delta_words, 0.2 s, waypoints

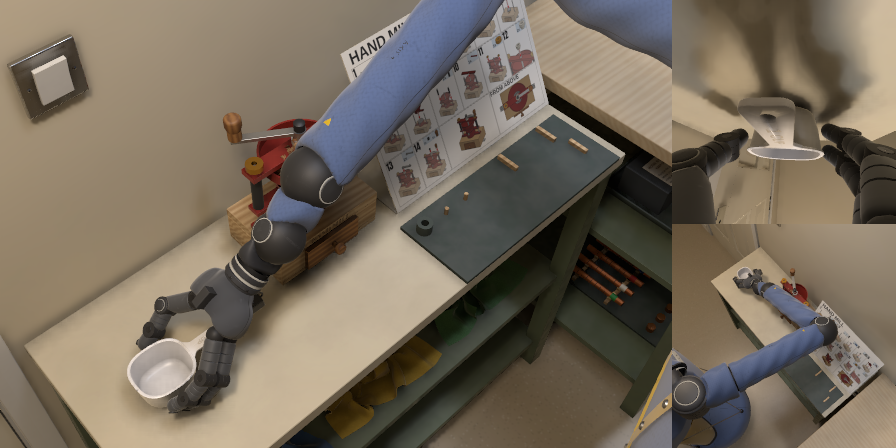R -244 1056 585, -64 64 -42, 56 1 -83, 96, tips 0 -59 177, 15 58 179, -15 63 179. Base. Camera 1095, 0 78 63, 100 0 0

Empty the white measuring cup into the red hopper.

R up 15 near 1 tipaway 0 open 10t500495500i500506500m500501499
